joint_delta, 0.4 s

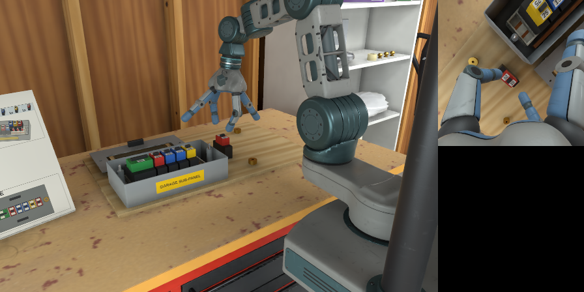R joints 7 1 11 105 -22 63 17, 584 8 116, 1 17 -99, 100 -8 0, 54, tips 0 -37 157, 124 0 138, 0 36 157, -124 0 138. Torso joints 577. Base. Camera -246 622 476, 75 -54 -39, -59 -81 -1

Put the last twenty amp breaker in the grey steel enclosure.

R500491530550546422456499t500500500i501500499m500500500r500500501 B500500500
